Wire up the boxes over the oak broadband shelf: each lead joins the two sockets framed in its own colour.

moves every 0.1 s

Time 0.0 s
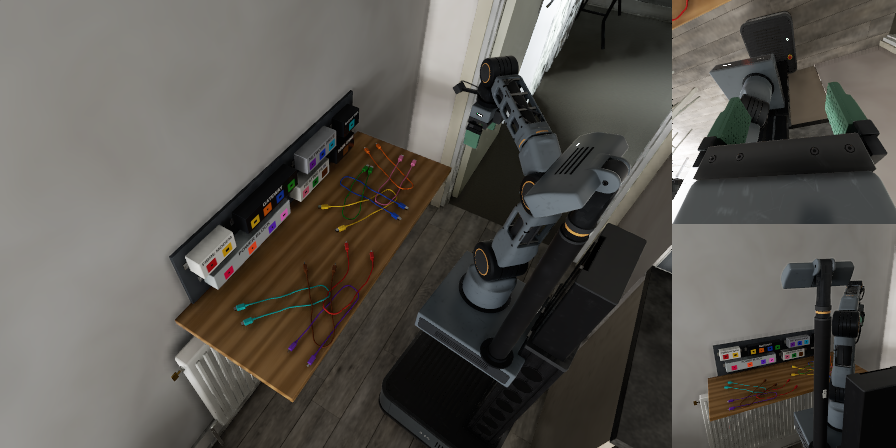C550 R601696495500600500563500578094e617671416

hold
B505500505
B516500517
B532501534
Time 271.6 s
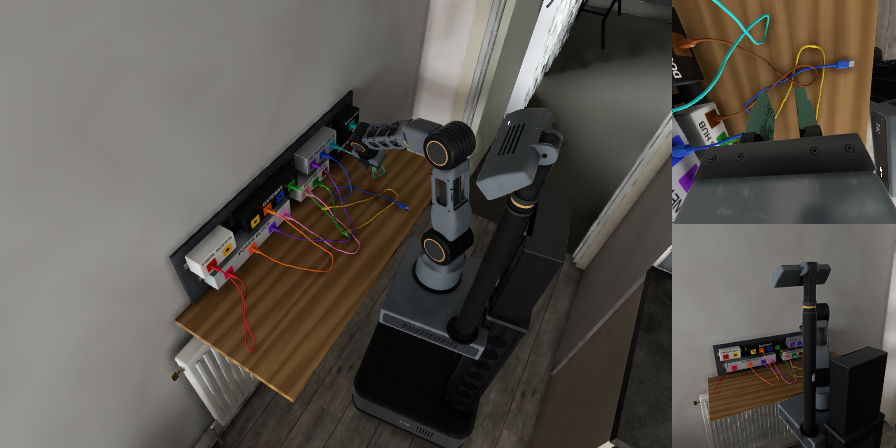C550 R534758533524590535582500442029e570672457

R513507495500520500500
R513507495499520500500
R513507496499519500500
R513508496500519500500
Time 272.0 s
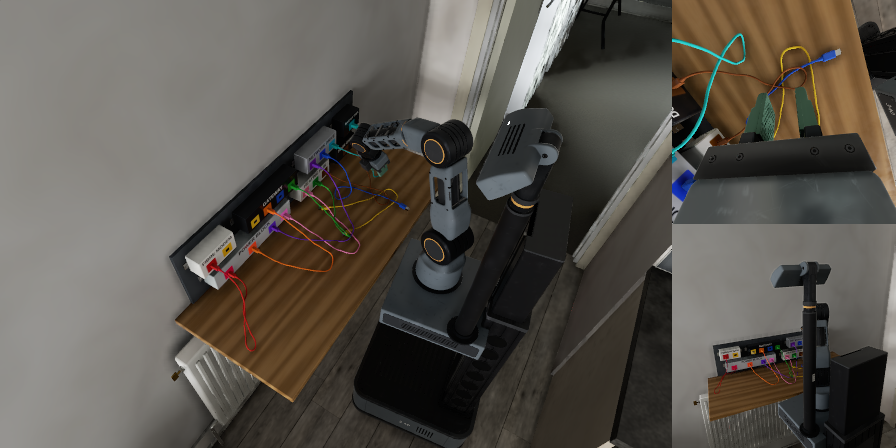C550 R539761531532591527565500424029e568673459

R513509495500520500500
R513509495500520500500
R512508496500519500500
R511508496500519500500
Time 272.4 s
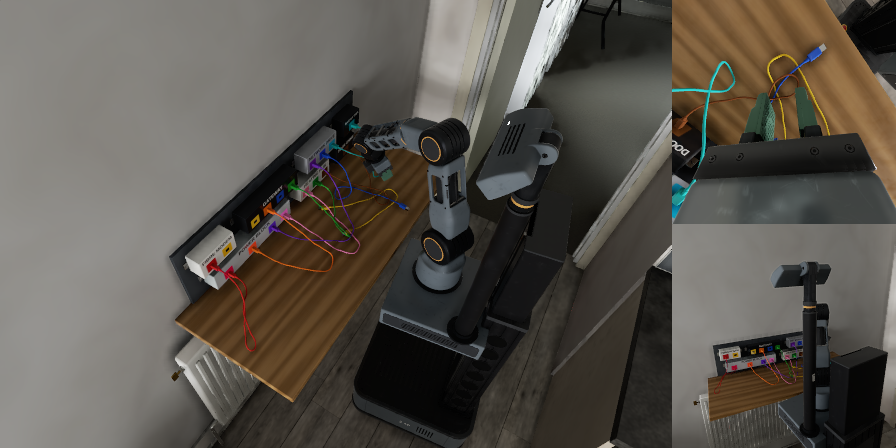C550 R544765529539591516538500407029e567674462

R511509495500520500500
R511509495500520500500
R511510495500519500500
R511510496500519500500
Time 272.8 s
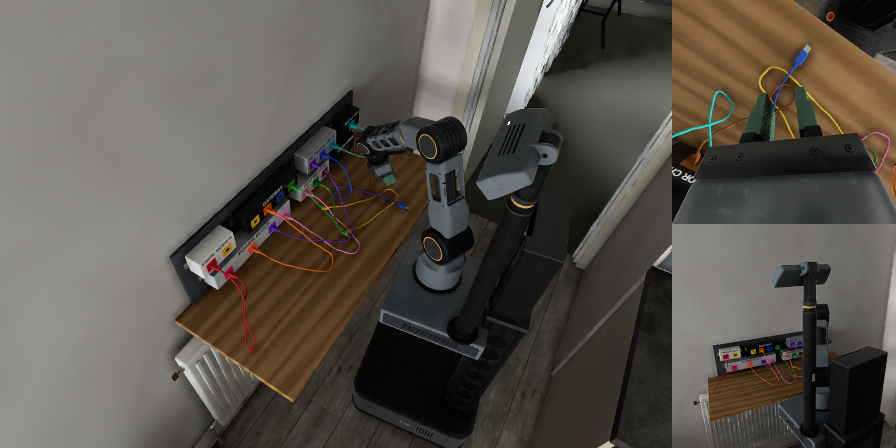C550 R549769527542591504510500401029e566675465

R510510496500520500500
R509510496500520500500
R509511496500519500500
R509511496500519500500
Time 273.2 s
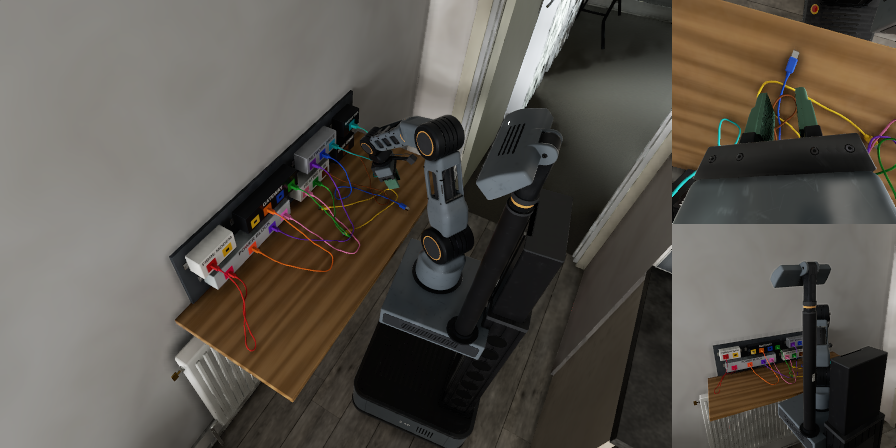C550 R552772525542591494485500401029e566676469

R509511496500519500500
R508511496500519500500
R508511496500520500500
R508511496500520500500
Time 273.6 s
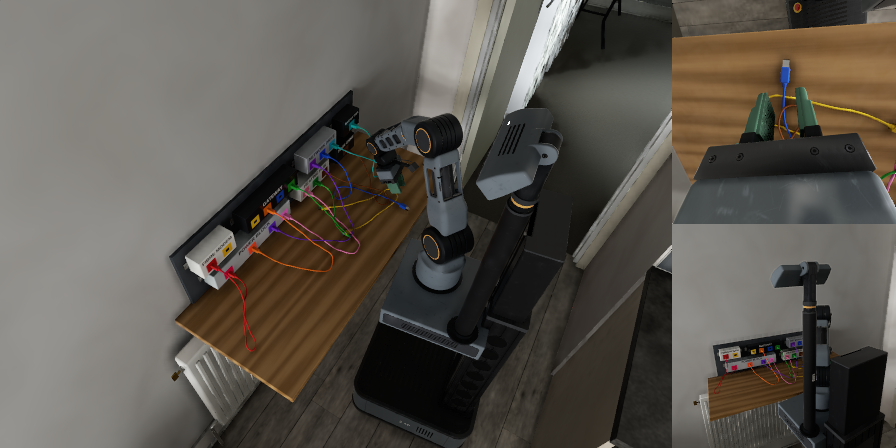C550 R556777524539591482458500409029e566678474

R509511496500519500500
R508511496500519500500
R508510496500518500500
R508509497500516500500
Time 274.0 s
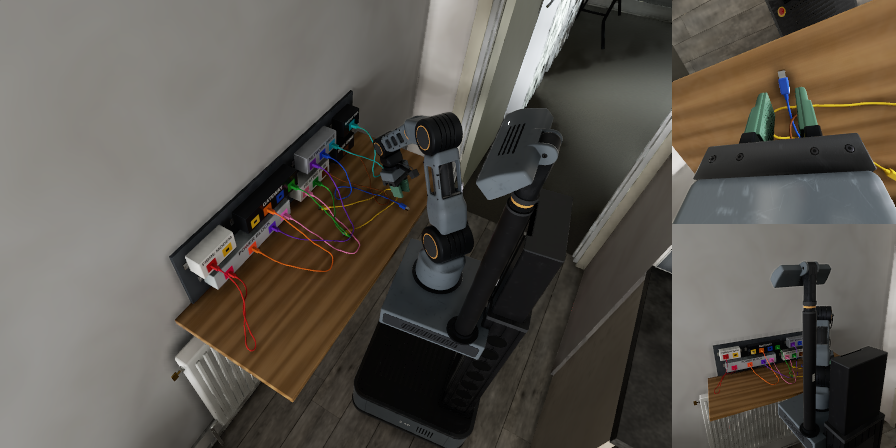C550 R560782522532590472433500426029e567679477

R508508497500512501500
R507506497500508500500
R504503498500504500500
hold
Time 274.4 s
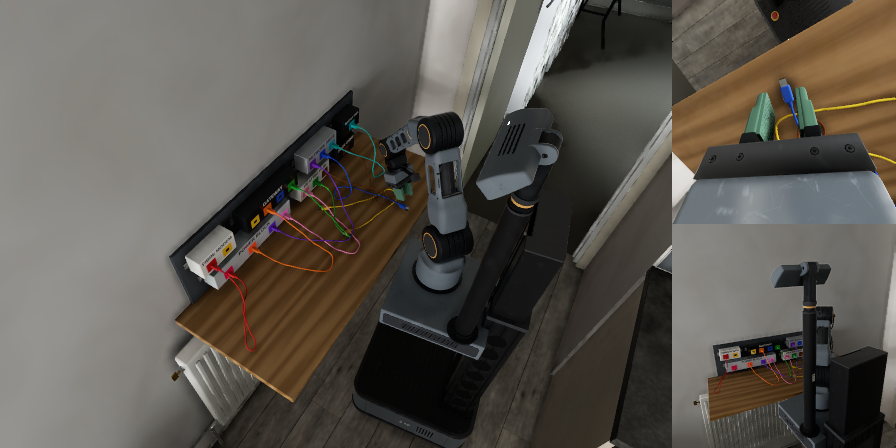C550 R562784521528591468425500434029e568680479

hold
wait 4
R499503501500497500497
R498506502500494501500
R496509502501491501500
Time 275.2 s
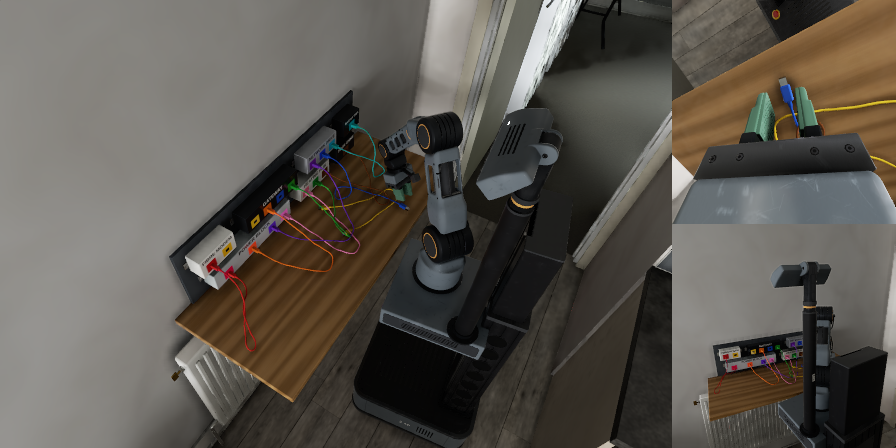C550 R562785521529591470428500430029e568680479

R496511502501490501500
R497516502501491501500
R498519502501494501500
R499517501
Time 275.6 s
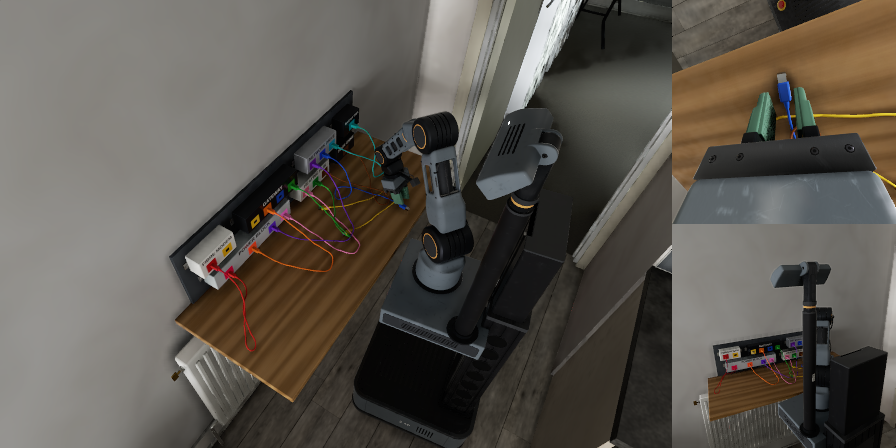C550 R561792522531592474437500422026e566682482

R499514500500499500500
R499510500
R500507500
R500503500
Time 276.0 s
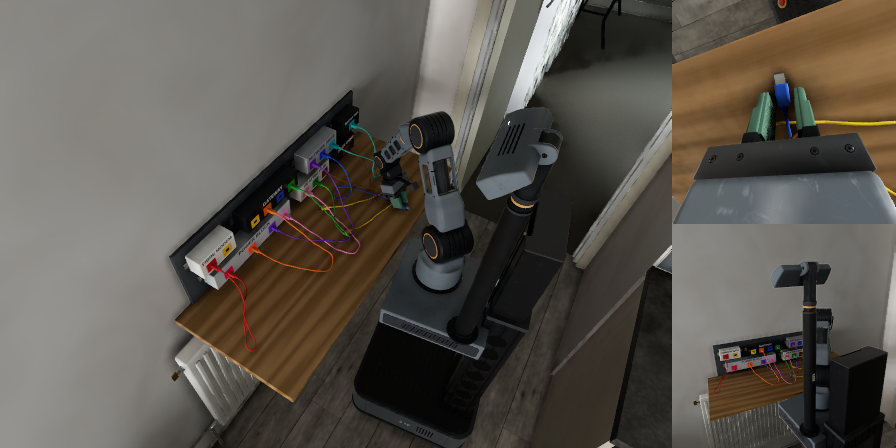C550 R560796522531591475438500422026e564684485

hold
R500500500500500500474
hold
hold
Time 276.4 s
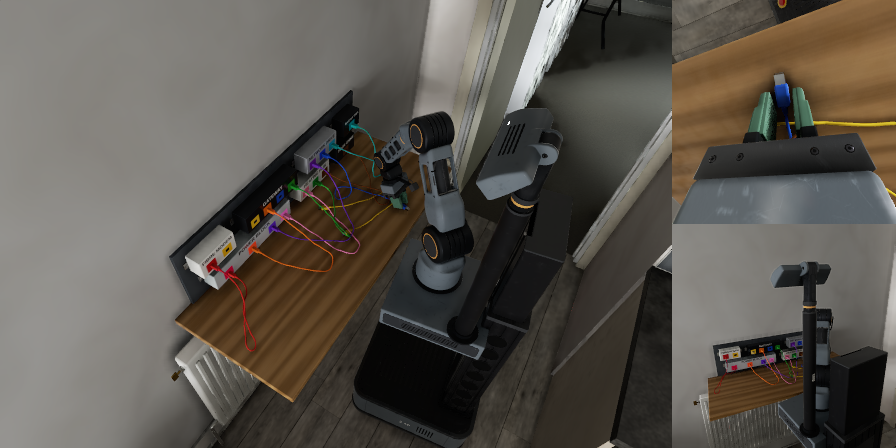C550 R560796522531592475438500422019e564684485

hold
hold
hold
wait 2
R500490500500499500500
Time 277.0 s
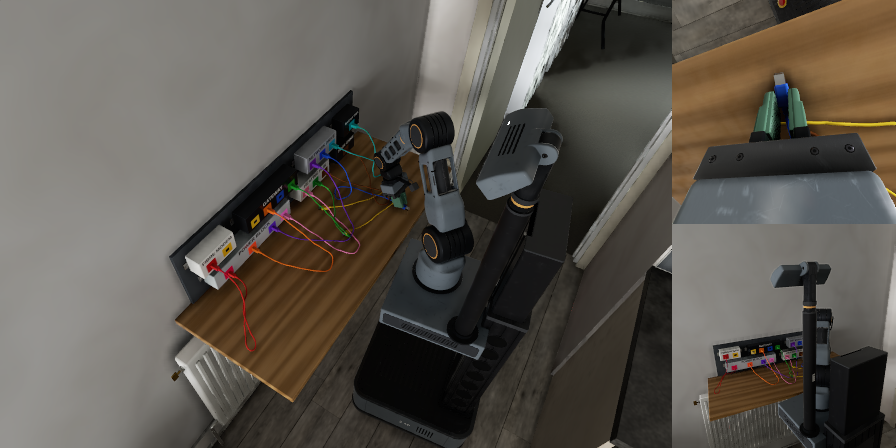C550 R560796522531592475438500422014e564684485

R500480500500498500500
R499475500500492500500
R498477500500487500500
R495480499500483499500
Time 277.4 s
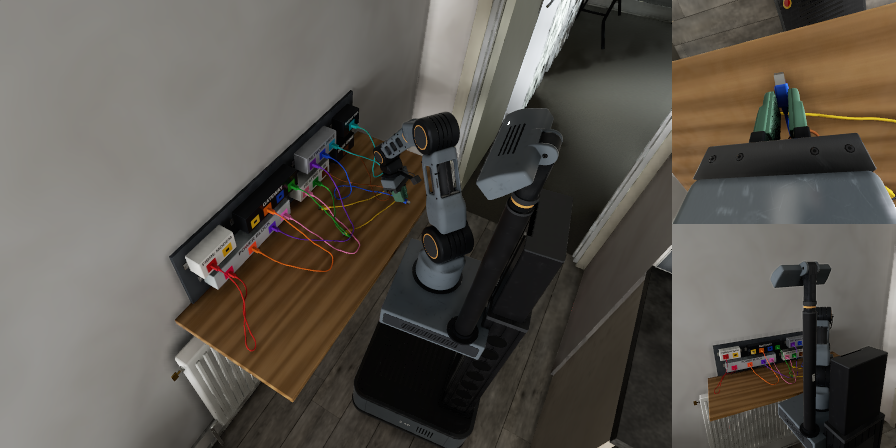C550 R560788522534592478446500416014e566680479

R492483497500481499500
R488485495500480500500
R486487495500481500500
R485489495500481500500
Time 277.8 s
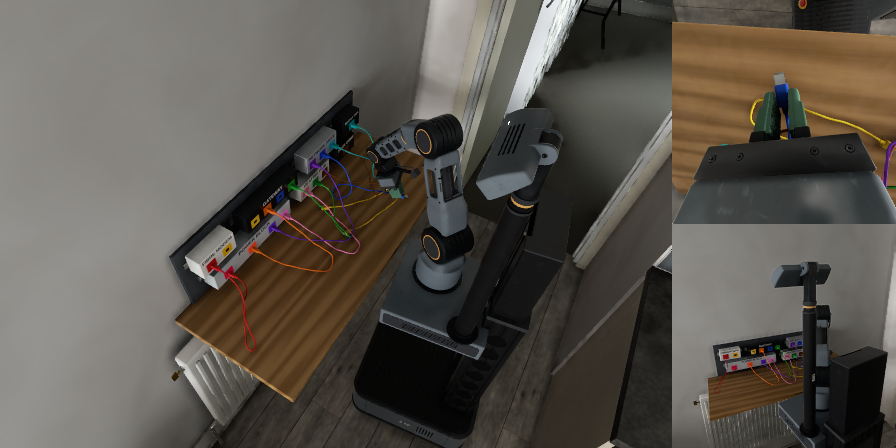C550 R555781521539592489471500404014e566677471

R484491495499481500500
R483491494500481500500
R483492494500481500500
R483492494500481500500
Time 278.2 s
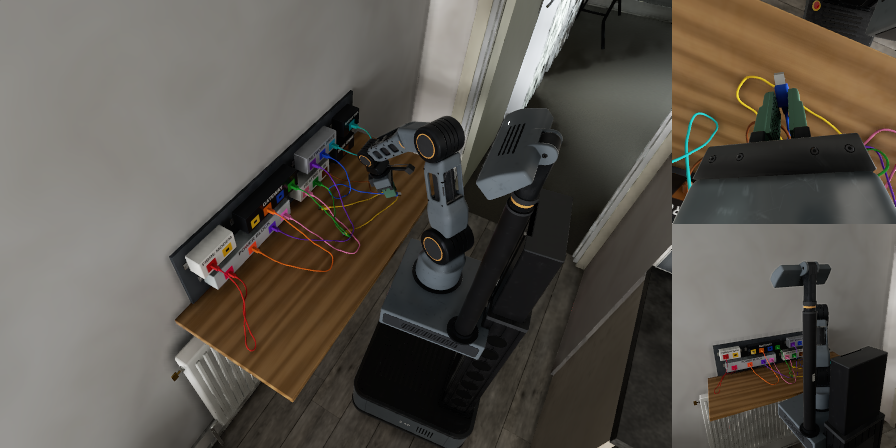C550 R549777518541591500499500400014e565675466

R483493494500481500500
R482493494500481500500
R482492494500481500500
R482492494500481500500
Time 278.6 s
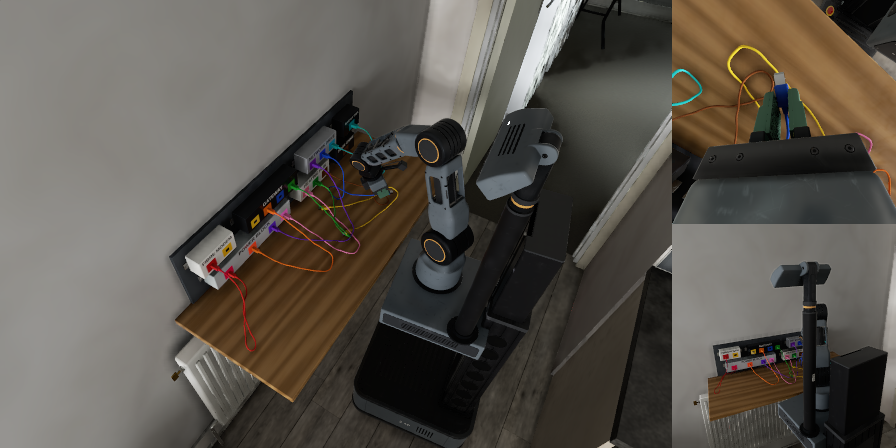C550 R541774516539591511526500404014e565674461

R482492494500481500500
R482493494500481500500
R482493494500481500500
R482492494500481500500
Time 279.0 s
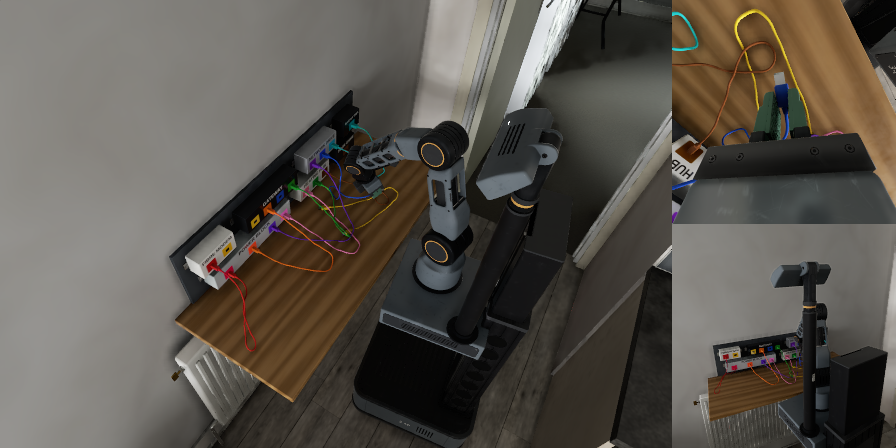C550 R534771513535591521552500414014e566673457

R482492494500481500500
R481492494500481500500
R482493494500481499500
R482493493500481499500
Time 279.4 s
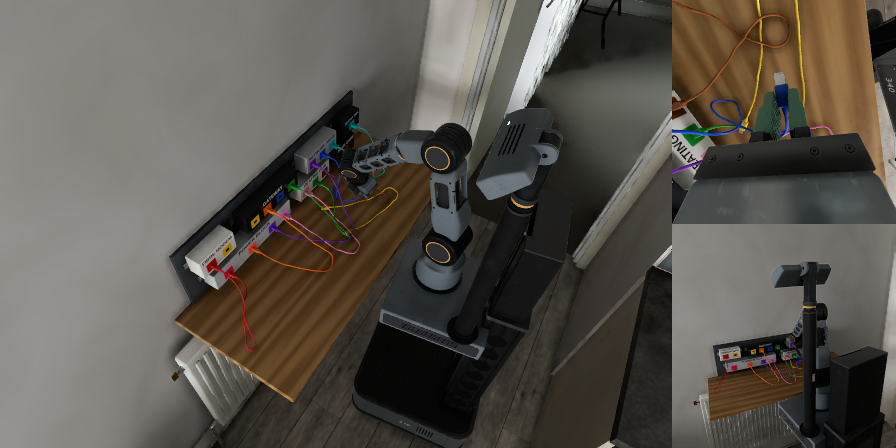C550 R527768511529591529571500429014e567672454

R481493493500481500500
R481492493500481501500
R481492494500481500500
R481492494500480500500
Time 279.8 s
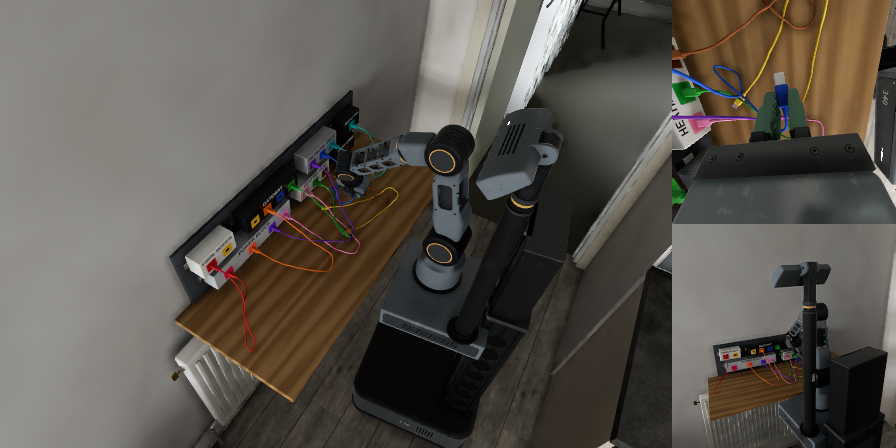C550 R518765508519591537589500455014e569672452

R481492493500480500500
R482492493500481500500
R481493493500481500500
R481493493500481500500
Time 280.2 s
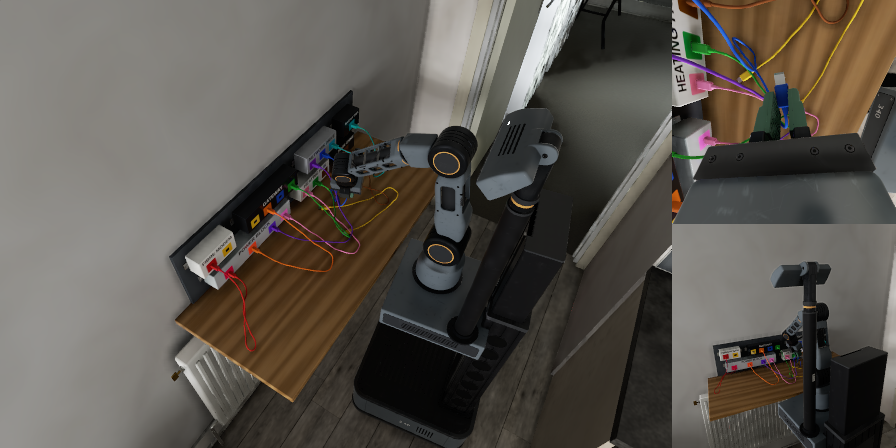C550 R510761505508591541598500481014e570671450

R481492493500481500500
R481492493500481500500
R481493493500481500500
R481493492500481500500
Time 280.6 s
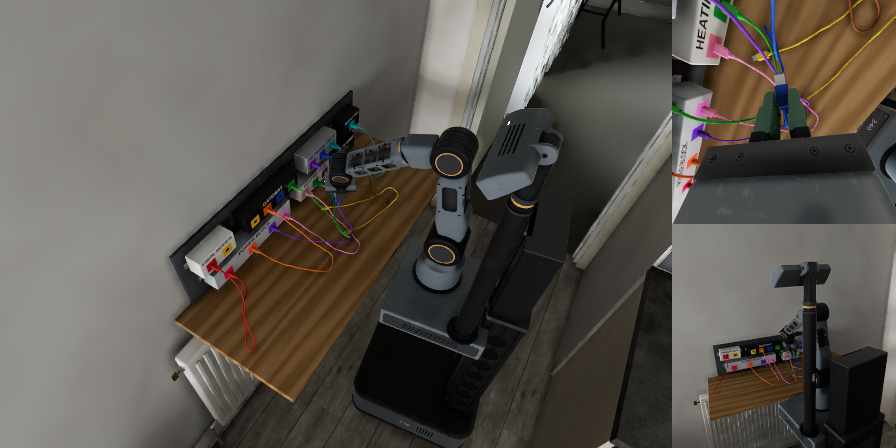C550 R502758502497591542600500509014e571671449

R481492492500481501500
R481492492500481501500
R481492492500480500500
R481493492500480500500
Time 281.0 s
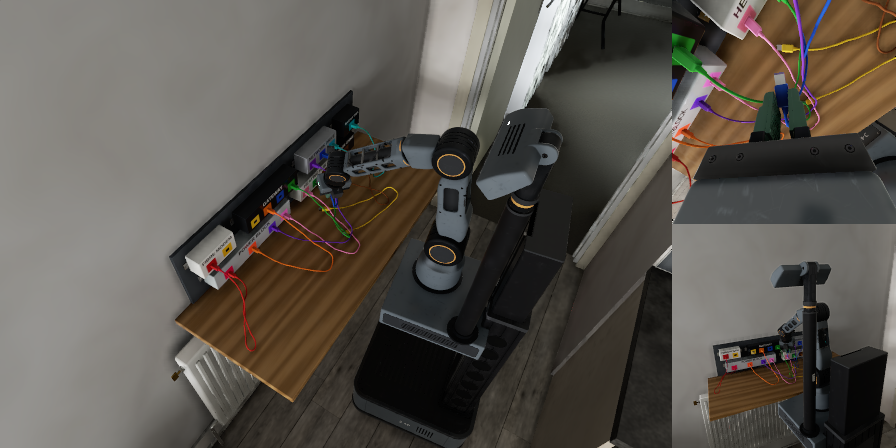C550 R494755499485591539593500536014e572671448

R481493492500481500500
R481492492500481500500
R481492491500481500500
R481493491500481500500
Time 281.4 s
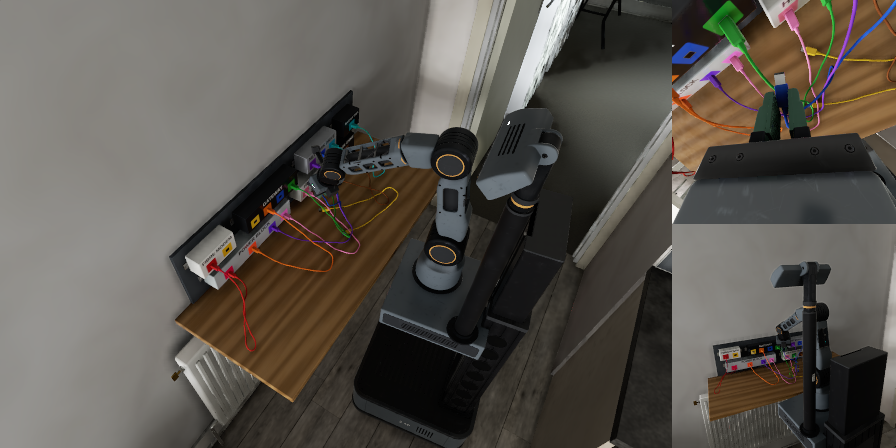C550 R486752495475591534580500560014e571671448

R481494491500481500500
R481494492500480500500
R480496492500481501500
R476503493500486501500
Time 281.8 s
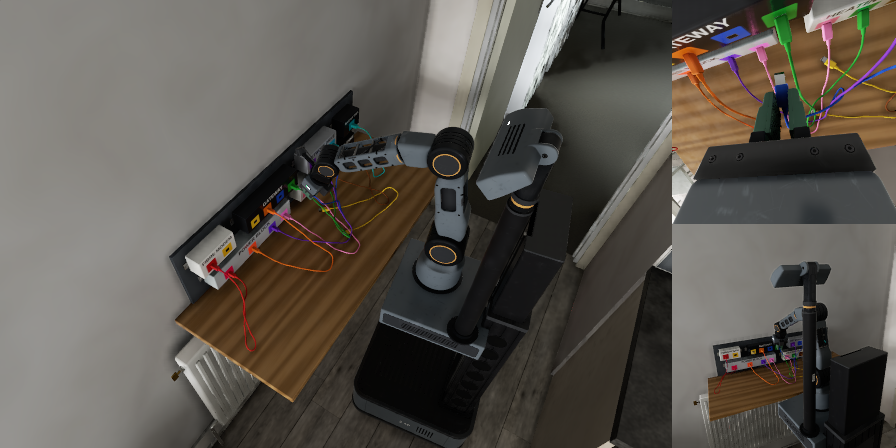C550 R478750492466590526560500580014e568672449

R473511495500491500500
R477515498
R484515500
R493509501
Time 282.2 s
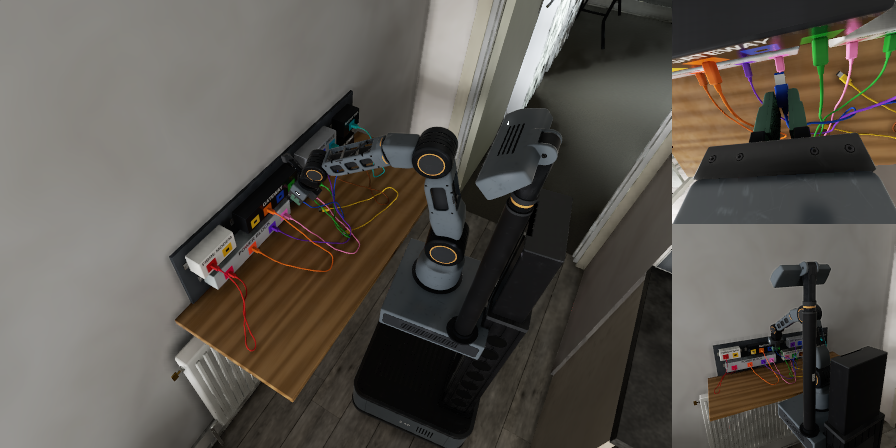C550 R469755490464591523554500584014e560674452

hold
hold
R501500500
hold
hold
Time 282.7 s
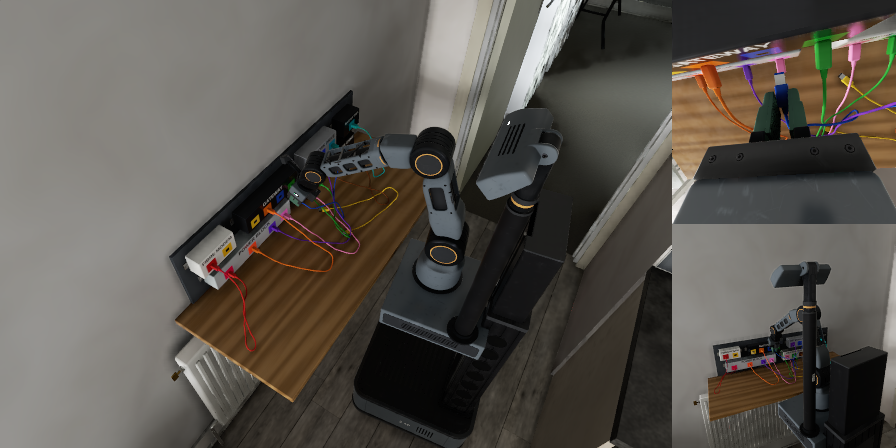C550 R469756491464590523554500584014e559674452

hold
R497501499
R493502497500499500500
R490502497
R490502498
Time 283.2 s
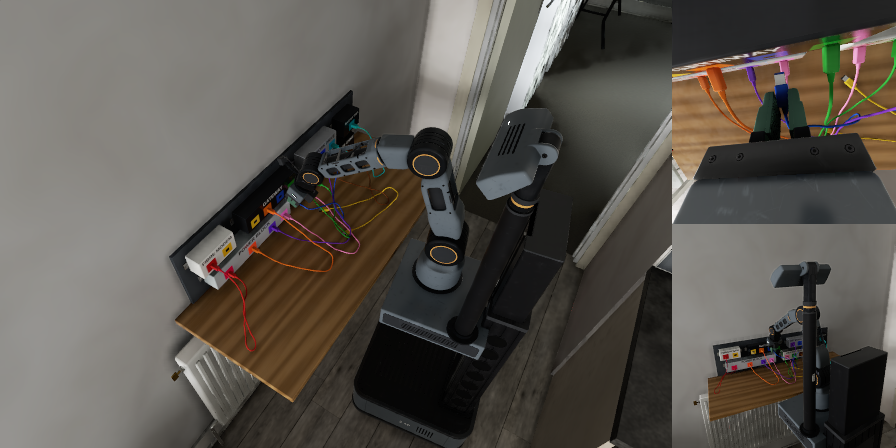C550 R466756490464590523553500585014e557675452

R491501500499500500500
R492501502
R494500503
R496500502
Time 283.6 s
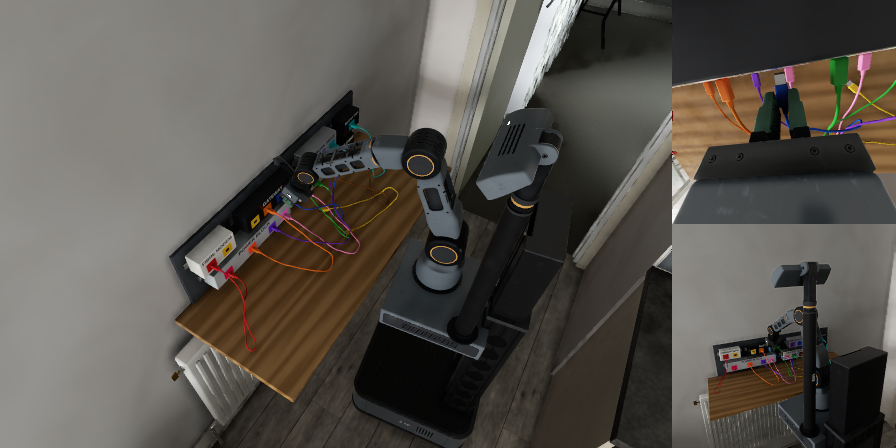C550 R463757490464591522553500585014e554676453

R497500502
R497500502
R496500503
R495500503501500501500
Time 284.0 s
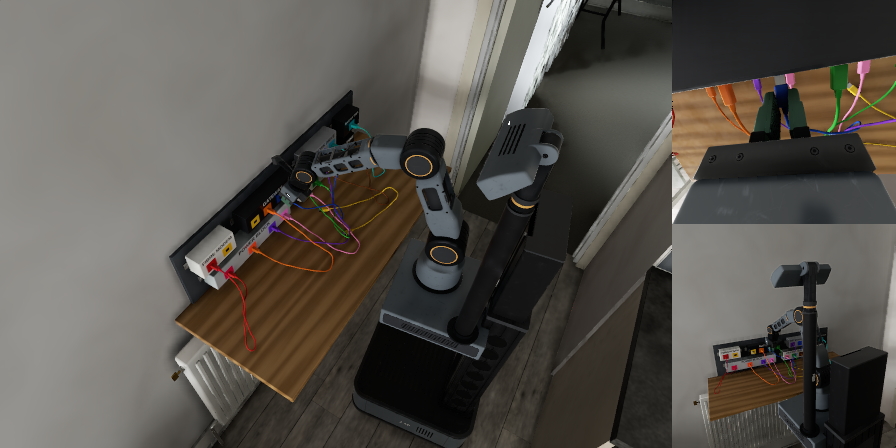C550 R462757491464591522553500585014e553676454

R494501504
R494501504
R493501505
R492501506501500501500
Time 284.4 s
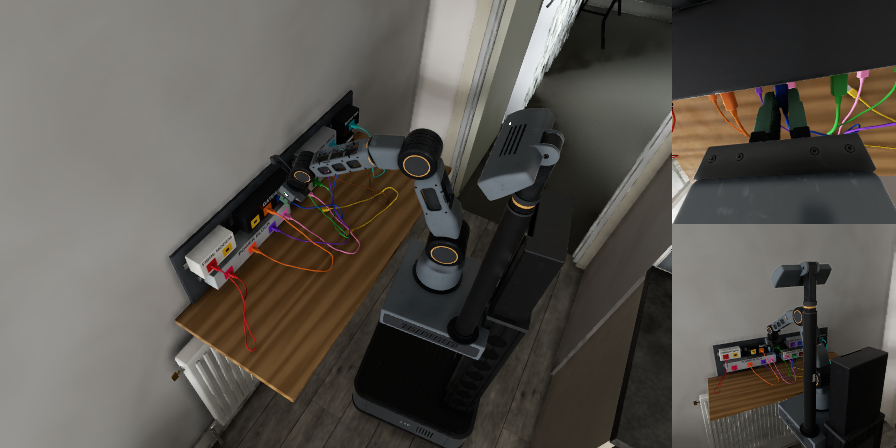C550 R461757492464590523553500585014e552677454

R491501506501500502500
R492501505
R492501506
hold
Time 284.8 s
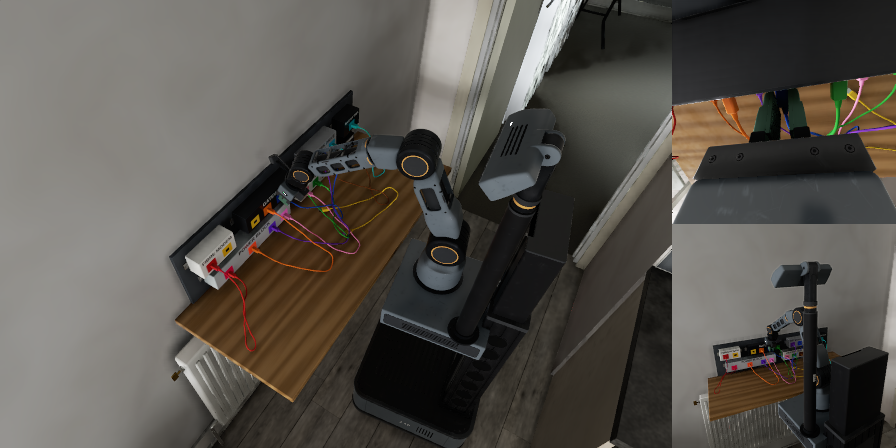C550 R460757492464590523553500585014e551677455

hold
R494501504
R497501502500500500500
R499500500
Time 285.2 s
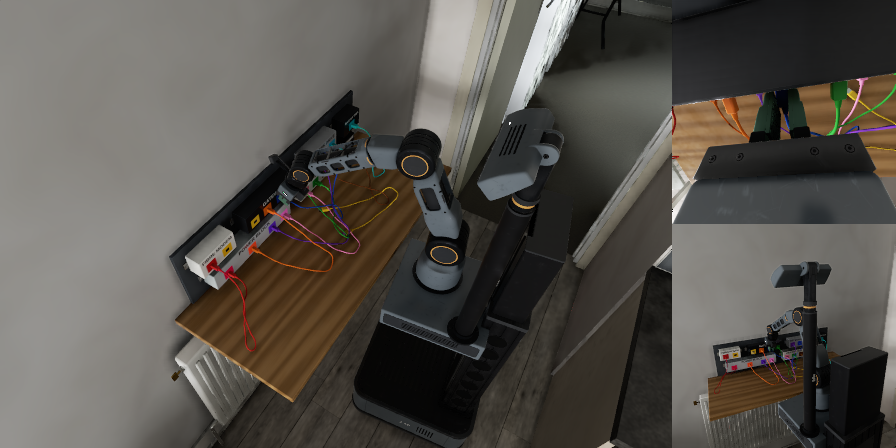C550 R460757492464591522553500585014e551677455

R501500499
R502500499500500500500
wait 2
R502500499500500499510
hold
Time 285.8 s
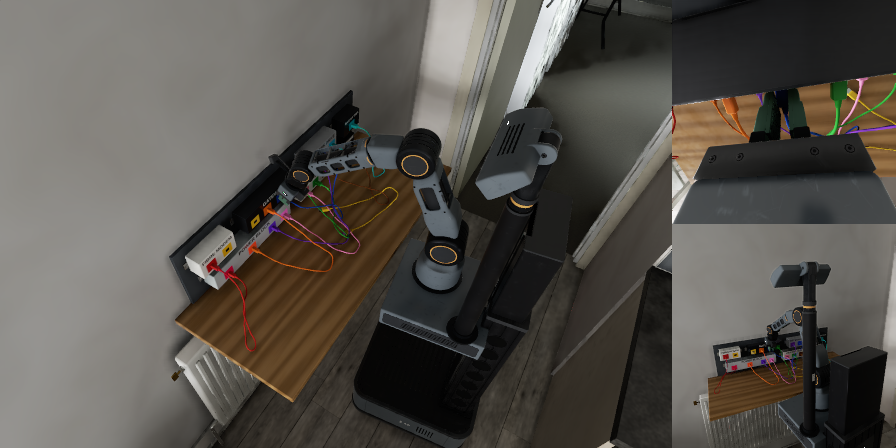C550 R460757492464590523553500585014e551677455

hold
hold
hold
hold
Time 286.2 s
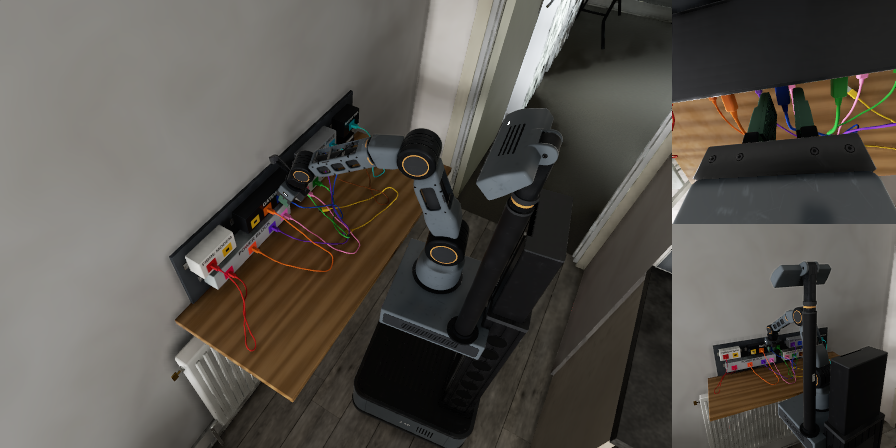C550 R460757492464591523553500585024e552677454

R503497498499500500505
R510491494
R519486493500497500500
R528485494500492499500
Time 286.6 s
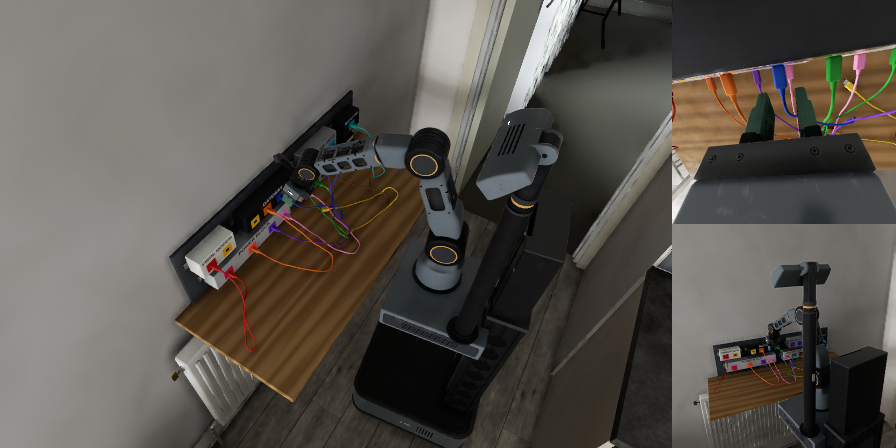C550 R466753490464591521550500586029e556675453

R534489498499487498500
R537495503498483497500
R537502506498481496500
R536508507499481496500
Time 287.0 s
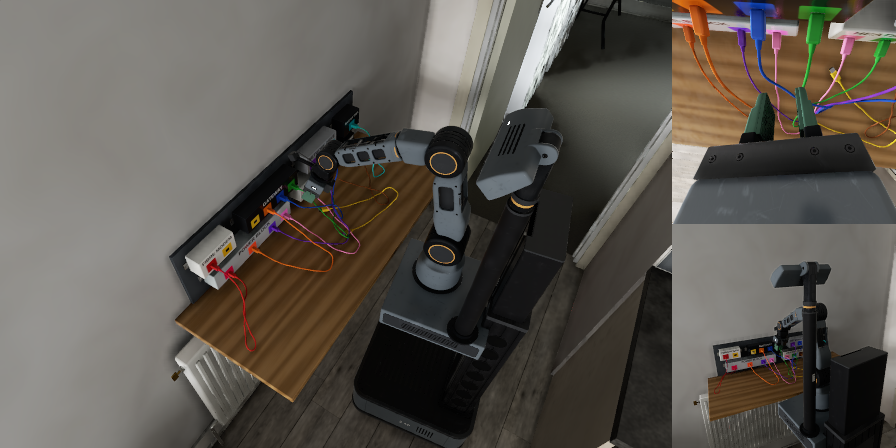C550 R481752491464593510528500596029e568672450

R535513507499481496500
R534516507500481496500
R534518507500480496500
R533519507500480496500
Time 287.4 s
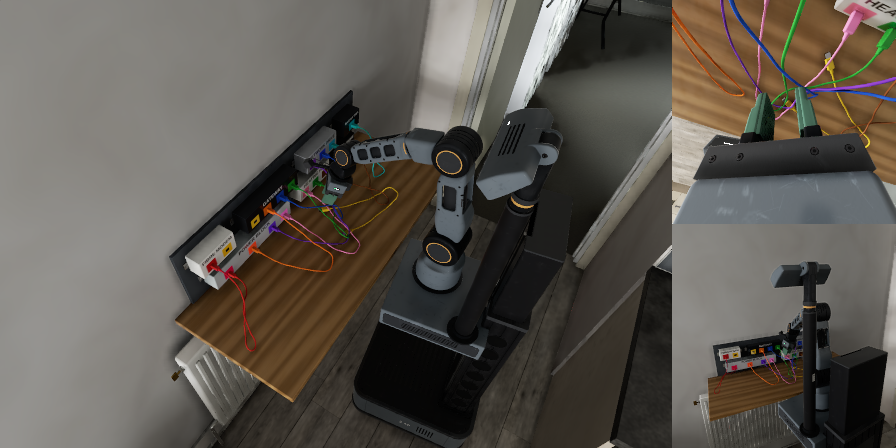C550 R495758494467594500501500600029e573671450

R532521507500481496500
R531522507501481496500
R531525506501481496500
R529526506501481496500
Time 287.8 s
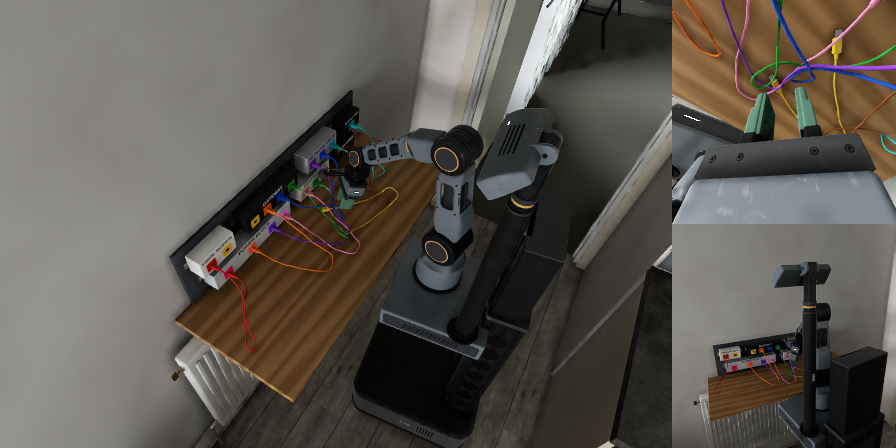C550 R508768496473596493475500597029e573671451

R528528506501481496500
R526529506502481496500
R524529505502482497500
R522526505502483497500
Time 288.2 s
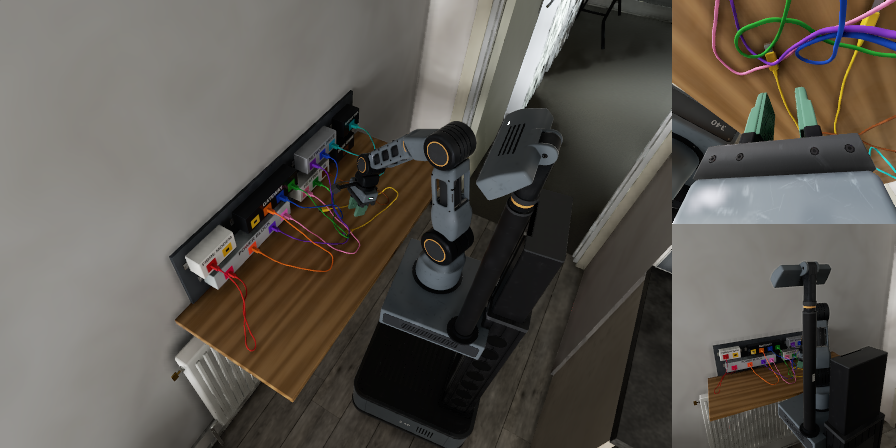C550 R519780499480597488450500587029e570672457

R519521504502486497500
R516516503501490498500
R511510502501495499500
R505505501
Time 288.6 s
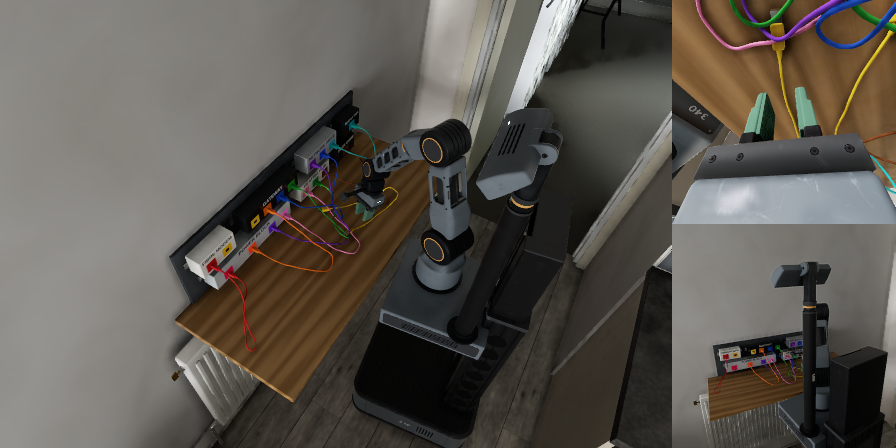C550 R525785500484598488440500580029e568673461

hold
R500500500500500500500
R500499500
hold
hold
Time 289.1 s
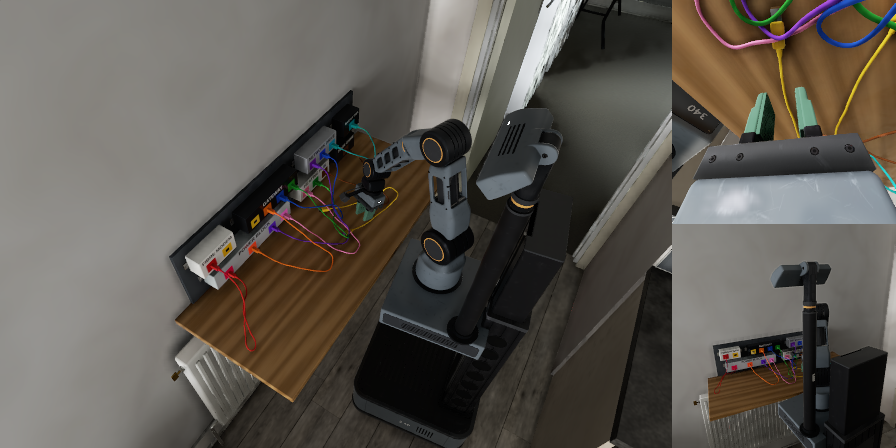C550 R525785500484598488440500580029e568673461

hold
R502503501502499497487
R503506502504498495500
R505510503505497493500
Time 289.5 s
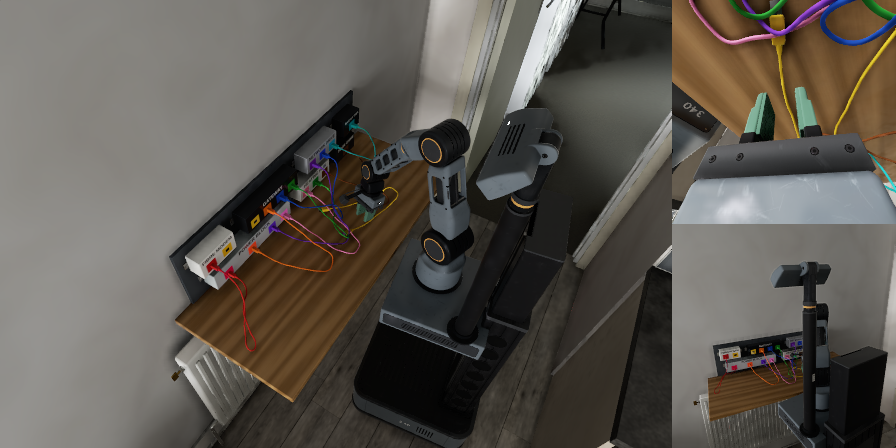C550 R525787500487599490439500579029e567673461

R506512504506497492500
R506516503506497492500
R504519503506497494500
R503519501503498496500
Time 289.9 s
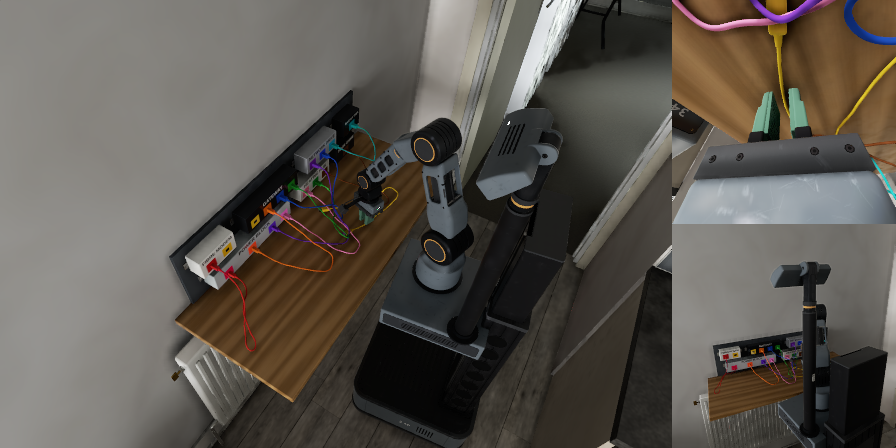C550 R528794501498600498435500576016e563675464

R502515501
R501511500
R500507500
R500504500
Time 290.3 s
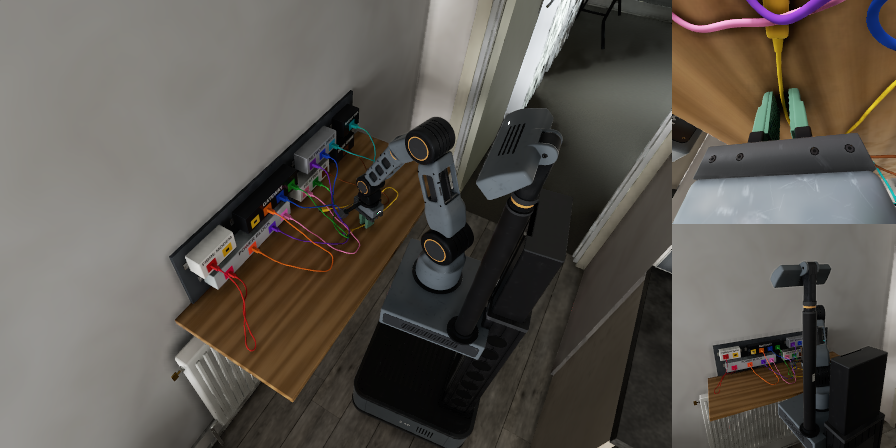C550 R528798501499600498435501576016e560677467

hold
hold
R500501500500500500485
hold
hold
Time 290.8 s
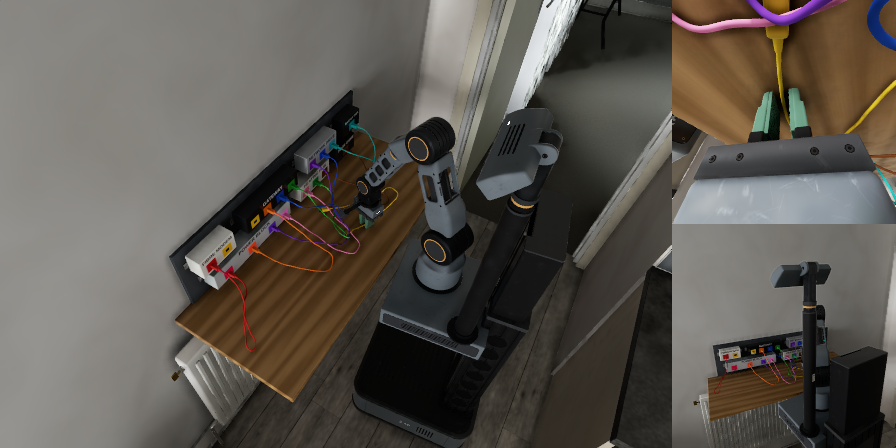C550 R528798501499600499435500576016e560677467

hold
hold
hold
hold
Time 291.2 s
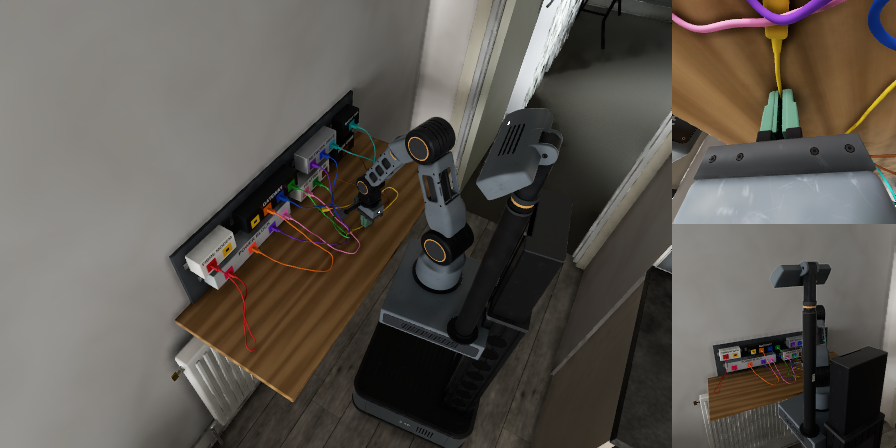C550 R528798501499600499435500576003e560677467

hold
R504497503
R509493505
R516492508
R521494510
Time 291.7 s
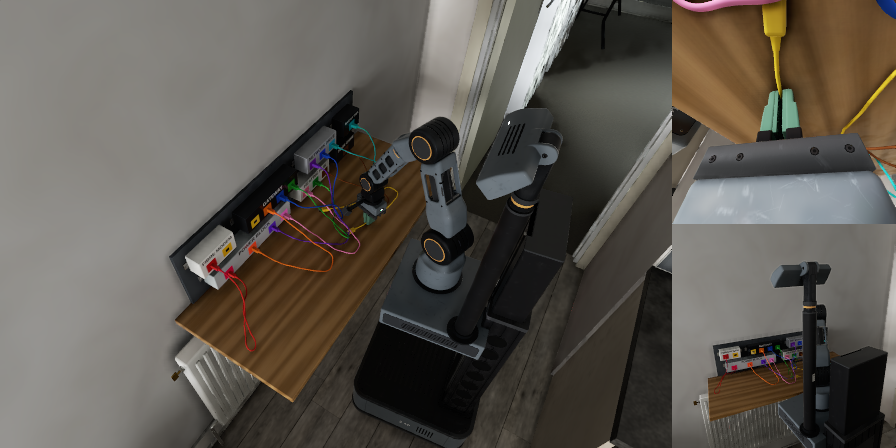C550 R532796503499600499435500576003e563676466

R525497513
R527498514
R527500514
R526501513
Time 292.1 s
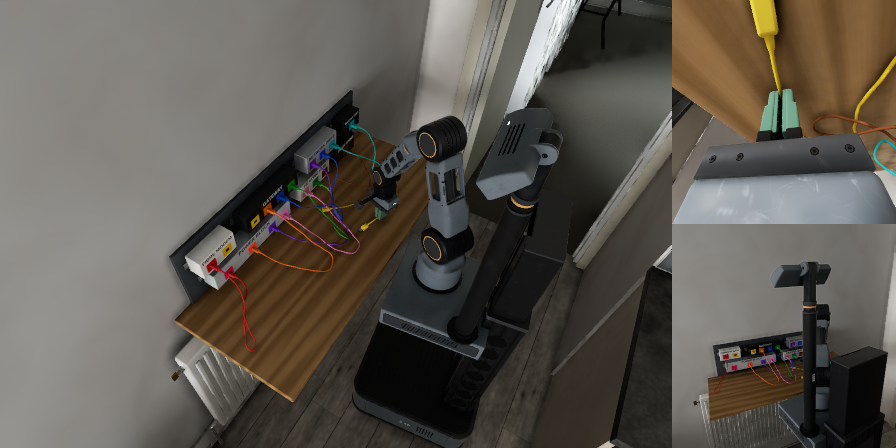C550 R542795509499600498435500576003e567675467

R523504512
R520505510
R514505508
R510504505
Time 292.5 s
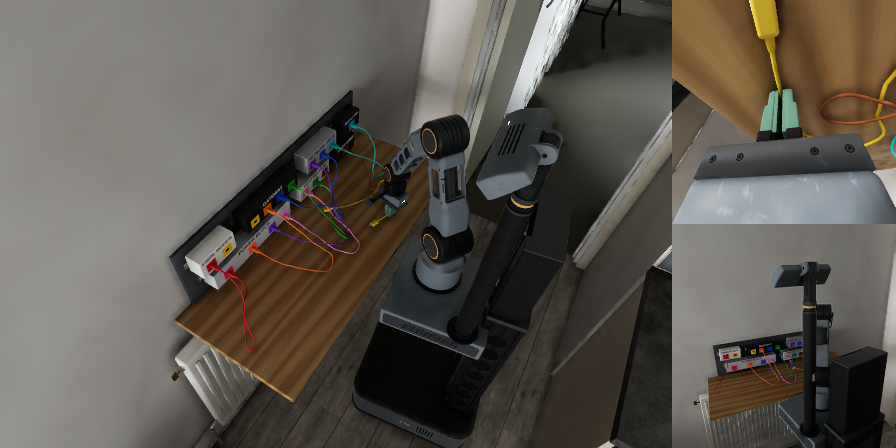C550 R550797513499600498435500576003e569676470

R505503503
hold
hold
hold
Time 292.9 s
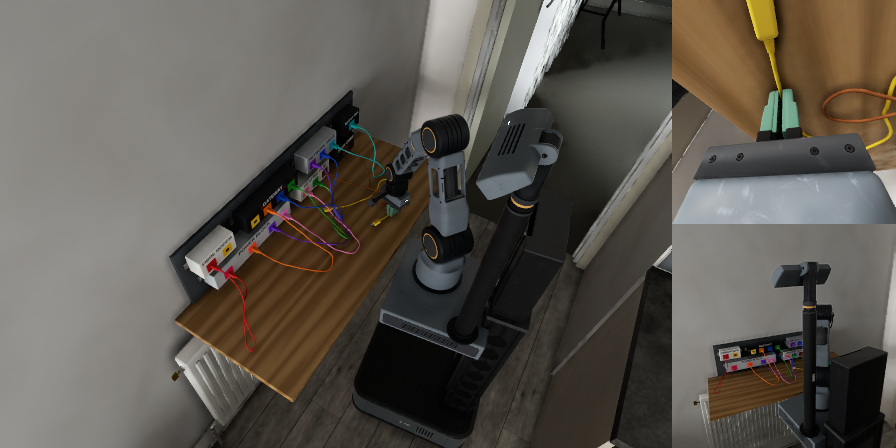C550 R552798514499600499435500576003e570676471

R500500500500500500513
hold
hold
hold
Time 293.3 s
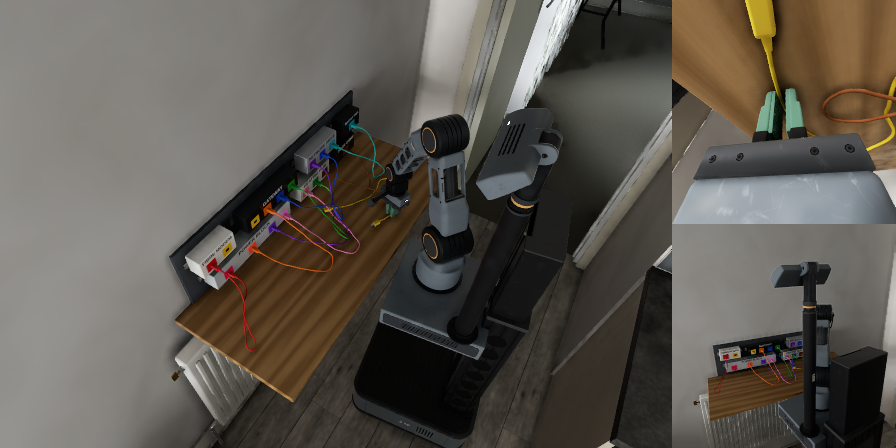C550 R552798514499600499435500576014e570676471

hold
hold
R500494499500500500513
R499484499
